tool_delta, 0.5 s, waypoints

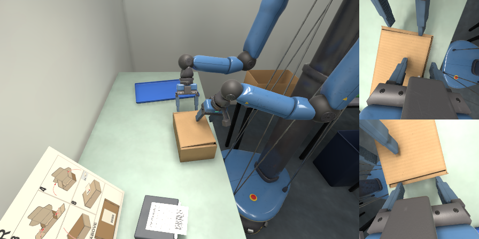R 49 543 713, 5 90 -43, -100 2 -7, 81. L 126 531 627, -29 89 35, 95 23 21, 58. Base. Camera 635, 1 65 76, 100 -2 0

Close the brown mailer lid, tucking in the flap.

R497500507496498501500 L495503512499500500501 B500500500
